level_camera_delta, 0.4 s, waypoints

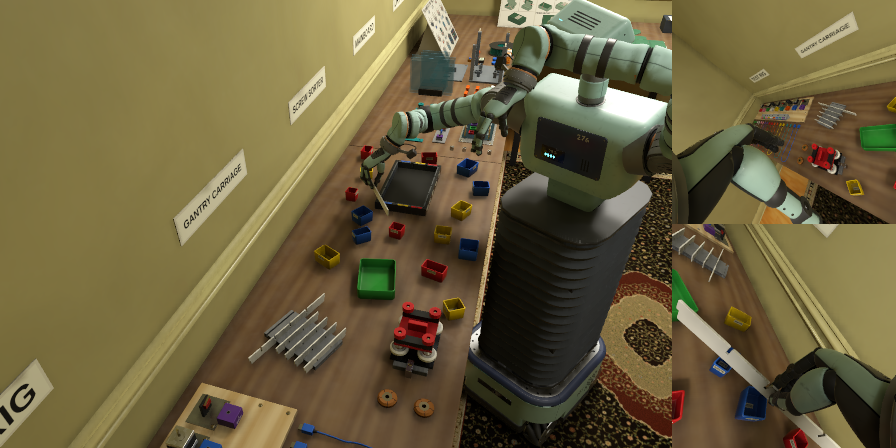R 75 841 1340, -1 100 0, -99 -1 -16, 0, tips 13 34 105, 21 44 106, 5 46 105. L 300 520 982, 0 100 0, 75 0 66, 81, tips 13 10 103, 18 -89 104, 3 -90 105. Base. Camera 985, -3 59 81, 100 4 0

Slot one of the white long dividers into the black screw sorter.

R500500499500500500500t502511496i498493498m500495498 L500500499500500500500 B421460499
